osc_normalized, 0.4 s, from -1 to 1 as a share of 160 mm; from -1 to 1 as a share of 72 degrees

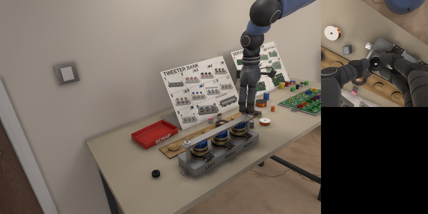R 661 -152 1003, -1 0 -100, -29 96 0, 18, tips 0 -21 176, 15 20 178, -15 20 177. Base. Camera 296 594 1382, 71 -58 -40, -66 -74 -11

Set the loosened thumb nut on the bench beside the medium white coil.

[0.007, 0.008, 0.000, 0.005, -0.002, 0.564, 0.95, 0.000, 0.000, 0.000, 0.000, 0.000, 0.000, 0.000, 0.000, 0.000, 0.000, 0.000, 0.000]
